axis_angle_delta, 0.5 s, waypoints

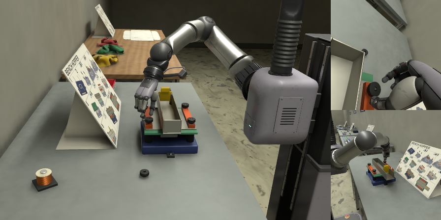R 438 -46 123, 0 -1 -100, 56 83 -1, 20, tips 12 17 104, 13 63 105, 5 36 61, -8 34 55. Base. Camera 480 878 522, -10 -92 -38, -100 9 4

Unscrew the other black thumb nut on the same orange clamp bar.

position: 0.0 0.0 0.0; rotation: 0.01 0.00 -1.00 65.3; gripper: 2.0; thumb: 0.0 0.0 0.0; index: 0.0 -0.1 0.0; middle: 0.0 0.0 0.1; ring: 0.0 0.0 0.0
base: 0.0 0.0 0.0
